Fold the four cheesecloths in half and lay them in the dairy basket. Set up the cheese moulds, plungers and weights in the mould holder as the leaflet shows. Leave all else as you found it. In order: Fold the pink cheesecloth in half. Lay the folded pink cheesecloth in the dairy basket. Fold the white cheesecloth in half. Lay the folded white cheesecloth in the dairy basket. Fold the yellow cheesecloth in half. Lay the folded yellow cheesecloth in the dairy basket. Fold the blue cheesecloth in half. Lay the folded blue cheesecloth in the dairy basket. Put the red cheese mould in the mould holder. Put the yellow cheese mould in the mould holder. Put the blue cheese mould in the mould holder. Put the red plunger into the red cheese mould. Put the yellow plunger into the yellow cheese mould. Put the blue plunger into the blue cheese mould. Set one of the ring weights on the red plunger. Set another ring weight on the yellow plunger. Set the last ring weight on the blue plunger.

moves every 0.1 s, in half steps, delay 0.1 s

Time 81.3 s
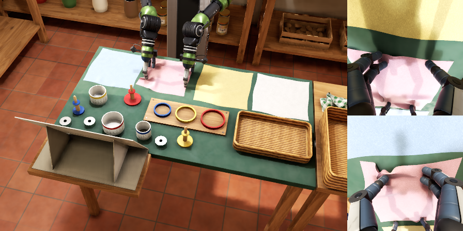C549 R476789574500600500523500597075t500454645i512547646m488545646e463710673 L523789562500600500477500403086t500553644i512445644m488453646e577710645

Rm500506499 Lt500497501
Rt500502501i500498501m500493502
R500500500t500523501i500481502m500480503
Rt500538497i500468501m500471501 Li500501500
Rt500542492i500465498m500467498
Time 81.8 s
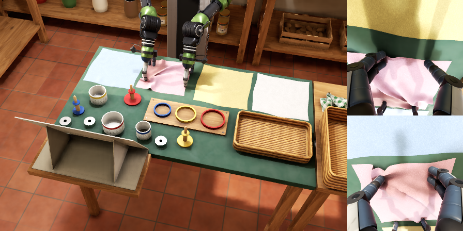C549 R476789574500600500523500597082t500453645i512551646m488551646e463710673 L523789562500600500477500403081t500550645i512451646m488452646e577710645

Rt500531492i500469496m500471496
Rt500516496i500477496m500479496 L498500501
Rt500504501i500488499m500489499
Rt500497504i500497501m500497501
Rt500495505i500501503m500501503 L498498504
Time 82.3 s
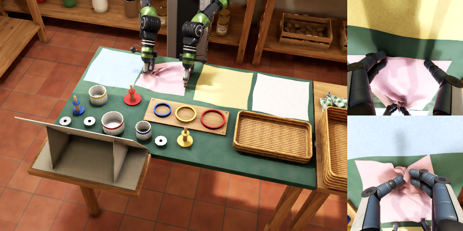C549 R475790574500600500523500597010t500489639i512515643m488517643e463710672 L523789562500600500477500403081t500550645i512452646m488452646e577710645

Rt500495504i500502502m500503502
Ri500502502 L498498504
Rm500502501
Rt500498501 L497500502
Ri500503501
Rm500502501 L498500504
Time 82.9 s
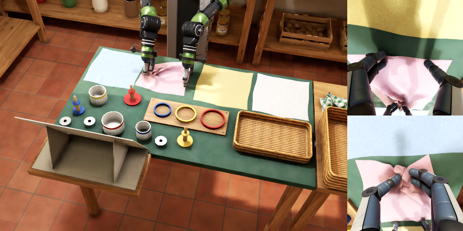C549 R476789574500600500523500597016t500484644i512516645m488519645e463710672 L522788562500600500477500403081t500550645i512452646m488452646e577710645

Rt500498501
L498498504
hold
Ri500503501
Rm500502501
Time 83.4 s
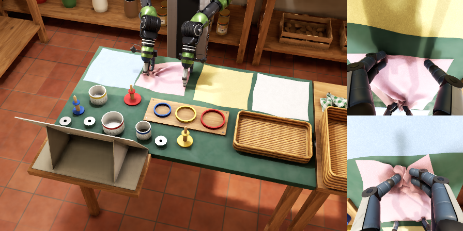C549 R476789574500600500523500597018t500483644i512517645m488519645e463710673 L522788563500600500477500403081t500550645i512452646m488452646e577710645

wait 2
L500500503
hold
R500500503 L500498503
R500498503 L500496503
R500494503 L501492502
R500492503 L501490502
R501488502i500501501 L501488502
R501486502t500497501i500502501 L500488503
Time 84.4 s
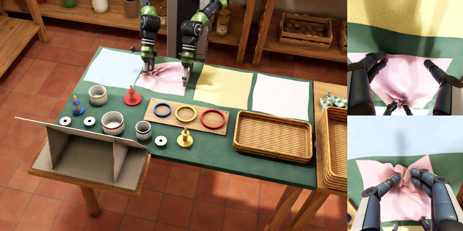C549 R475789574500600500523500597021t500482645i512519646m488520646e463710673 L522788563500600500477500403081t500550645i512452646m488452646e578710645

R501484502t500488501i500510501m500509501 L500486503
R501484502t500480500i500518500m500517500 L501486502
R501484502t500475500i500524500m500524500 L500486500
R501482502t500480500i500521500m500520500 L500486500
R501482502 L500486503
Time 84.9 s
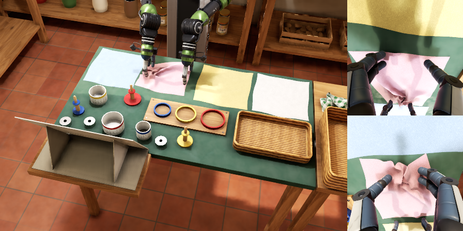C549 R476786574500600500523500597063t500459646i512539647m488539647e463710673 L522785563500600500477500403081t500550645i512452646m488452646e578710646

R501484502501500502500 L500486503
R500486503 L500486503
R500486500 L501486502
R500486500 L501488502
R500488500 L501490502
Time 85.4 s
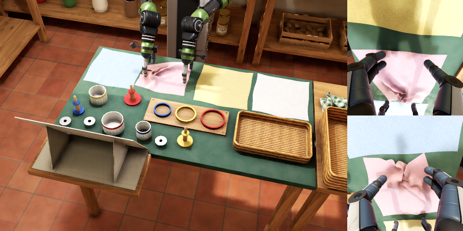C549 R476783574500600500523500597079t500451646i512548647m488547647e463710674 L521783563500600500477500403081t500550645i512452646m488452646e578710646

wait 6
L501498502
hold
hold
R499498498496500501500t500493500i500506500m500507500 L496500501t500505500i500495500m500495500
R497498492491500502500t500485500i500515500m500516500 L490500497t500514500i500486500m500486500
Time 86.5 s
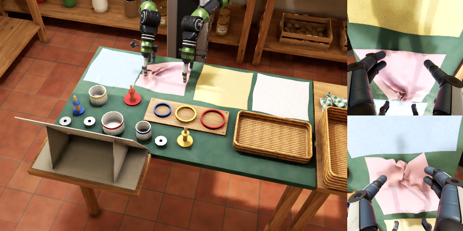C549 R475782574500600500523500597080t500451646i512548647m488548647e463710674 L522782563500600500477500403081t500550645i512452646m488452646e578710646

R493498488487500502500t500481500i500519500m500519500 L484502495t500519500i500481500m500481500
R494500485485500504500t500486499i500514499 L482504493
R492500483484500502500 L482506493
R492500483482500503500 L482508493
R491500484482500503500 L482508493
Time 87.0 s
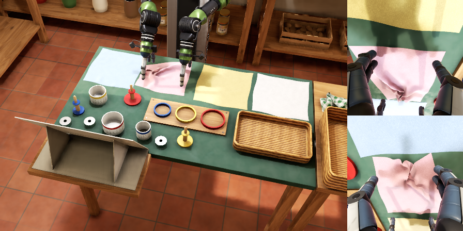C549 R474782570498600492523508597119t500431645i512567647m488567647e463710675 L519782561500600500477500403120t500569645i512433647m488432647e577710644

R492502486485500504500 L482508493
R492502486487500502500 L484510495
R493502488490500503500 L485510494
R496500491491500502500 L486510495
R498500494494500502500 L490510497
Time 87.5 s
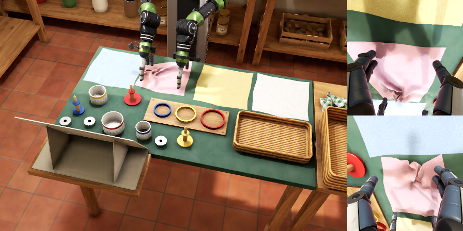C549 R473782567496598483523518596120t500431645i512568646m488567647e463710676 L515785560500600500477500403120t500569645i512432647m488432647e574710641

R499502498 L494512499
R500506500 L496512501
R501508502 L497510500
R501510502 L497510500
R501510502 L497510500
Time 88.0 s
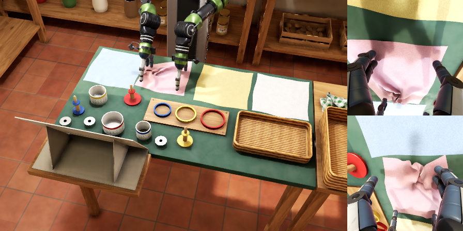C549 R472783566496598481523520595120t500431645i512568646m488567647e463710676 L514787559500600500477500403120t500569645i512432647m488432647e573710640

R501510502 L497510500
R501510502 L498510501
R500510503 L500508503
hold
L501502502
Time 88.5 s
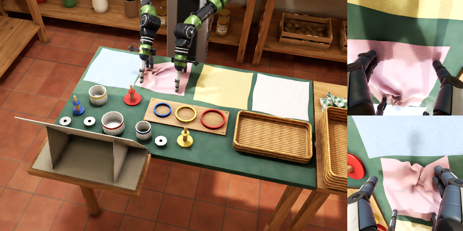C549 R472786566496598481523520595120t500431645i512568646m488567647e463710675 L513789559500600500477500403120t500569645i512432647m488432647e572711639

hold
R501500502
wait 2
R502500503
R503500508m500501499 L502498499
R503500510
R505500514 L504498499
R505500514 L504500499
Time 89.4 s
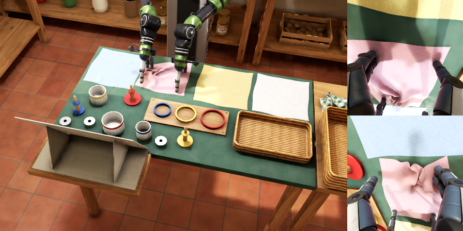C549 R472786567496598481523520595120t500431645i512568646m488567647e463710676 L514789559500600500477500403120t500569645i512432647m488432647e572710639

R506500515 L506500498
R508500517 L506500498
R506500518i500502500 L506498498
R506500518 L506498498
R507500520 L506498498
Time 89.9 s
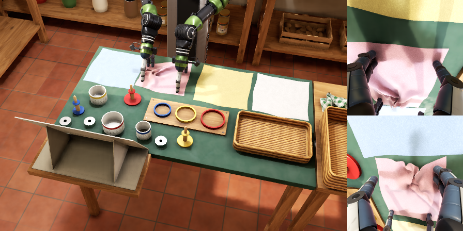C549 R474786570496598481523519595119t500431645i512566647m488568646e462710678 L515789558500600500477500403120t500569645i512432647m488432647e572710639

R508500521i500504499 L508498497
R507500522 L508500497
R507500522i500505498 L508500497
R507500522i500505498 L508500497
R508500521 L506498495
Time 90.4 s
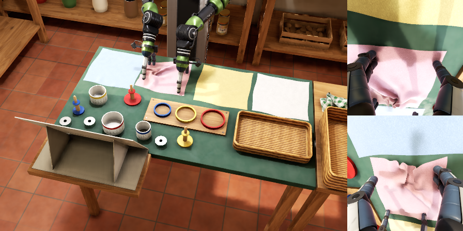C549 R475786573496598481523519595120t500431645i512567647m488568646e461709680 L516789557500600500477500403120t500569645i512432647m488432647e573711639

R508500521 L506498495
R509500518i500499500 L506498495
R507500520i500498501 L508500497
R507500520m500501500 L506500498
R508500521 L506500498
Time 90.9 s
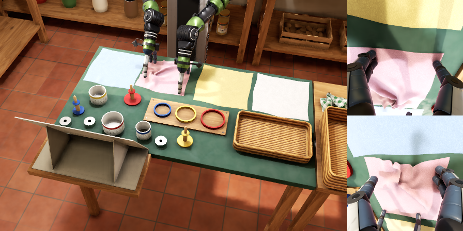C549 R476786576496598481523520595120t500431645i512570646m488567646e460708683 L517789556500600500477500403120t500569645i512432647m488432647e572710639

R508500521 L506498498
R507500520 L506498498
R506500518 L506498498
R506500518i500504499 L506500498
R506500518 L506500498
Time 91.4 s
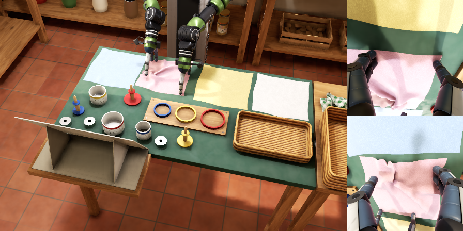C549 R478786580496598481523519595119t500431645i512565647m488568646e458708685 L518789556500600500477500403120t500569645i512432647m488432647e572710639

R506500515i500505499 L506498498
R505500514i500505499
R504500512 L504498499
hold
Ri500504498
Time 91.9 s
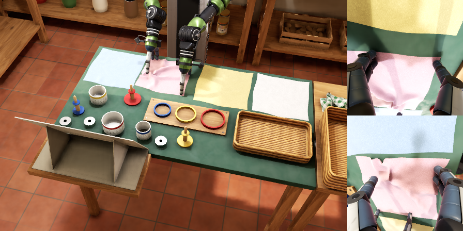C549 R479786583496598481523519595120t500431645i512567647m488568646e457707687 L519789555500600500477500403120t500569645i512432647m488432647e572711639

hold
hold
R501500502
Ri500498501
Rt500505500i500493501m500495500 Lt500495500i500504500m500504500
R500494503t500513500i500485501m500488500 L500494503t500494500i500505500m500505500
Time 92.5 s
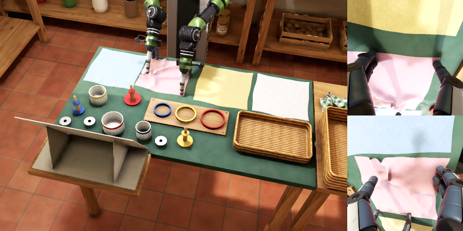C549 R479786583496598481523519595121t500431645i512571645m488568646e456707687 L519789555500600500477500403120t500569645i512432647m488432647e572710639

R500488503i500486501m500487500 L501490504t500494500i500505500m500505500
R498484501500500500500t500512500i500487500m500487500 L502488506t500494500i500505500m500505500
R498484501t500512500i500488500m500487500 L502488506i500505500m500505500
R497488500t500504500i500497500m500497500 L500490507t500486502i500511502m500510502
R497494500502500499500t500516499i500488500m500488500 L500492510t500499500i500502500m500502500
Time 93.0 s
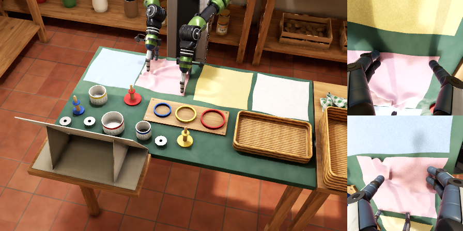C549 R479784583496598481523519595086t500448646i512552646m488551646e456707688 L519788555500600500477500403103t500560645i512440647m488440647e573711640

R496496495503500500500t500501500i500499500m500498500 L500496513
R494498492504500499500t500515499i500487500m500487500 L499498518
R492500489507500500500t500497500i500499500m500501500 L498500524
R490502487510500497500 L497500530
R491504484512500496500i500504500 L498500534
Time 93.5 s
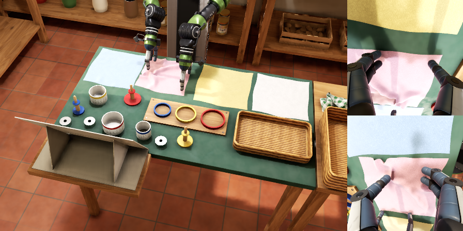C549 R477784582496599483523517596063t500461645i512541647m488540647e458707687 L519787558500600500477500403100t500559645i512442647m488442647e574710641

R490504483512500496500 L497500535
R490506483513500498500 L498500534
R491506484513500498500 L498500534
R490506487513500498500 L497500530
R493506490510500497500 L498500524
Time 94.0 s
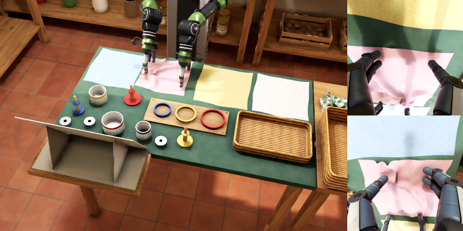C549 R475785579498600492523508597074t500454645i512545647m488545646e461709682 L518787564500600500477500403100t500559645i512442647m488442647e577710644

R494508495509500498500 L498500517
R496508495 L498502511
R499510498504500499500 L499502508
R500510500504500499500 L499504506
R498510501 L501506504
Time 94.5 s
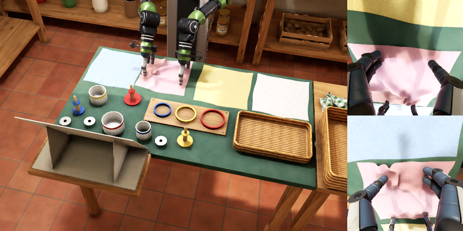C549 R474787577500600498523502597074t500454645i512545647m488545646e462710678 L518788567500600500477500403100t500559645i512442647m488442647e578710645

R498512501 L501508504
R498512501 L500508503
R501512502502500499500 L500508503
R501508502
hold
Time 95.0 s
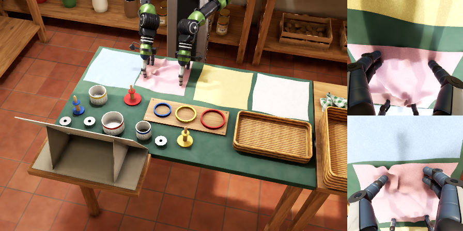C549 R474789577500600499523501597074t500454645i512545647m488545646e463710676 L518789567500600500477500403100t500559645i512442647m488442647e578710645

R501504502500500500500
hold
hold
Rt500505500i500495500m500495500 Lt500491500i500508500m500508500
Lt500487500i500512500m500512500
Rt500505500m500495500 Lt500487500i500512500m500512500
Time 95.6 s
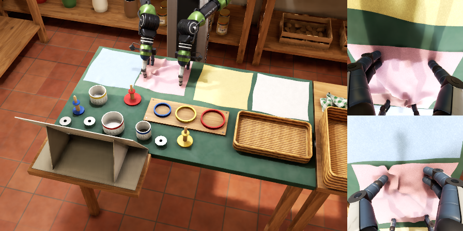C549 R474789577500600500523500597073t500455645i512545646m488545646e463710676 L518789567500600501477501403098t500558645i512443646m488443647e578710645

Rt500505500i500494500m500495500 Lt500488500i500513500m500512500
Rt500505500m500495500 Lt500495500i500513500m500512500
Rt500505500i500499500m500495500 Lt500495500i500506500m500505500
Rm500495500 Lt500496500i500505500m500505500
Rm500495500 Li500505500m500505500
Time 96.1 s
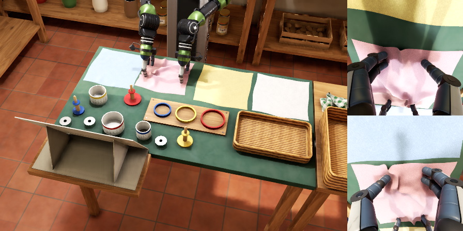C549 R474789577500600500523500597065t500461645i512543646m488541646e463710676 L518789568500600501477501403069t500542645i512456646m488456646e578710645

hold
R500504503 Li500505500m500505500
Lt500494499i500505500m500505500
Rt500501500m500499500 Lt500481497i500515499m500515499
Rt500514498i500489500m500489499 Lt500471492i500524496m500524496
Rt500527493i500478498m500479497 Lt500478494i500521497m500521497
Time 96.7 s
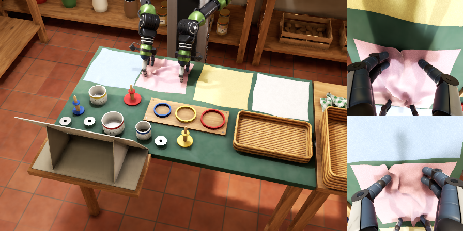C549 R474789577500600500523500597064t500461645i512544646m488541646e463710676 L518789568500600501477501403056t500533644i512460646m488461646e578710645

Rt500536487i500469494m500470493 Lt500516503i500493501m500492501
Rt500525490i500470494m500477494 Li500485503
Rt500511498i500483497m500486498
Rt500498505i500496501m500497502 Lt500509501i500490501m500490501
Rt500493507i500502503m500502503 Li500491501m500492501
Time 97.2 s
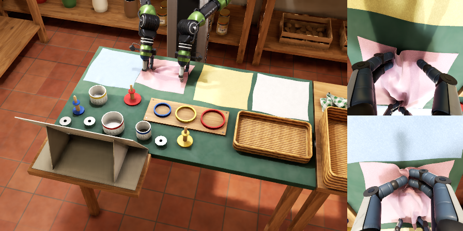C549 R474790577500600500523500597000t500497635i512514641m488512641e463710676 L517789567500600500477500403052t500536645i512467646m488466646e578710645

Rt500495505 L501498502i500492501
R501498502t500498503i500501502m500501502 Li500493501m500494501
Rt500501501i500499501m500499501 L501500502
Rt500502500
Rt500503500i500498500m500497500 Li500498500m500499500
Rt500500501i500500501m500499501
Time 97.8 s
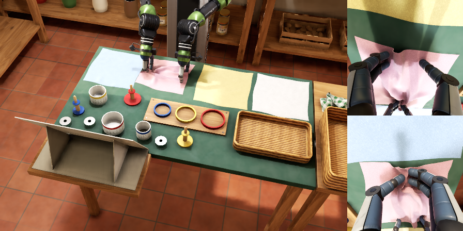C549 R474790577500600500523500597004t500492642i512514644m488513644e463710676 L517789567500600500477500403063t500539645i512459647m488459647e578710645

Rt500504499i500496499m500496499 Li500499500m500500499
Rt500515492i500487495m500487495 L500504500503500500500
Rt500524484i500479490m500479489 L499504498504500499500i500499500m500501500
Rt500523485i500480491m500479490 L499504498504500499500i500500501m500502500
L500504500i500501500
Ri500483492
